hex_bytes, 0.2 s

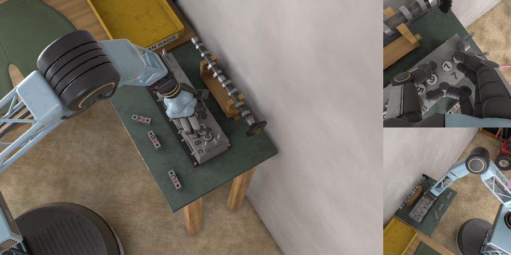R 13 1316 575, 47 85 -23, -21 -14 -97, 46, tips 0 -36 174, 30 23 178, 0 33 178, -30 -25 119. Base. Camera 2252, -1 92 39, 100 1 0

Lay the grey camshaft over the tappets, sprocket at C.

800800800800800800BC180080D803800800800800800800800800800800800800
